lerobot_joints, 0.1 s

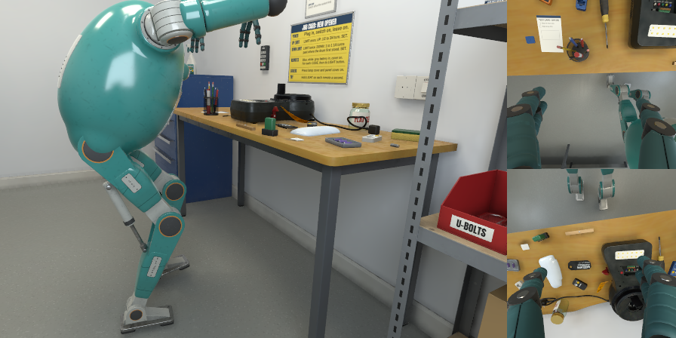R joints 126 39 -53 91 106 -115 -4, 438 -4 1085, 0 0 -100, 0 100 0, 126, tips 0 -75 146, 12 74 147, -12 74 147. L joints -23 107 84 109 117 -115 127, 338 406 1082, 0 1 -100, 0 -100 -1, 126, tips 0 75 145, 12 -74 147, -12 -74 147. Torso joints 388. Base. Camera -133 -1283 936, 41 87 -26, 91 -42 3
{"right_j1.pos": 126.2, "right_j2.pos": 38.7, "right_j3.pos": -52.6, "right_j4.pos": 90.8, "right_j5.pos": 105.9, "right_j6.pos": -115.0, "right_j7.pos": -3.5, "right_grip.pos": 100, "right_thumb_x.pos": 0.0, "right_thumb_y.pos": -74.9, "right_thumb_z.pos": 145.6, "right_index_x.pos": 11.5, "right_index_y.pos": 73.6, "right_index_z.pos": 146.7, "right_middle_x.pos": -11.5, "right_middle_y.pos": 73.6, "right_middle_z.pos": 146.7, "left_j1.pos": -23.2, "left_j2.pos": 106.6, "left_j3.pos": 83.7, "left_j4.pos": 109.3, "left_j5.pos": 117.4, "left_j6.pos": -115.0, "left_j7.pos": 127.0, "left_grip.pos": 100, "left_thumb_x.pos": 0.0, "left_thumb_y.pos": 75.1, "left_thumb_z.pos": 145.4, "left_index_x.pos": 11.5, "left_index_y.pos": -74.1, "left_index_z.pos": 146.5, "left_middle_x.pos": -11.5, "left_middle_y.pos": -74.1, "left_middle_z.pos": 146.5, "t1.pos": 388.2, "forward.pos": 0.0, "left.pos": 0.0, "turn_left.pos": 0.0}

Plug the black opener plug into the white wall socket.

{"right_j1.pos": 126.2, "right_j2.pos": 38.8, "right_j3.pos": -52.5, "right_j4.pos": 91.1, "right_j5.pos": 106.0, "right_j6.pos": -115.0, "right_j7.pos": -3.3, "right_grip.pos": 100, "right_thumb_x.pos": 0.0, "right_thumb_y.pos": -74.9, "right_thumb_z.pos": 145.6, "right_index_x.pos": 11.5, "right_index_y.pos": 73.6, "right_index_z.pos": 146.8, "right_middle_x.pos": -11.5, "right_middle_y.pos": 73.6, "right_middle_z.pos": 146.8, "left_j1.pos": -23.1, "left_j2.pos": 106.5, "left_j3.pos": 83.8, "left_j4.pos": 109.5, "left_j5.pos": 117.5, "left_j6.pos": -115.2, "left_j7.pos": 127.2, "left_grip.pos": 100, "left_thumb_x.pos": 0.0, "left_thumb_y.pos": 75.1, "left_thumb_z.pos": 145.4, "left_index_x.pos": 11.5, "left_index_y.pos": -74.1, "left_index_z.pos": 146.5, "left_middle_x.pos": -11.5, "left_middle_y.pos": -74.1, "left_middle_z.pos": 146.5, "t1.pos": 388.1, "forward.pos": 56.8, "left.pos": 27.2, "turn_left.pos": 1.0}
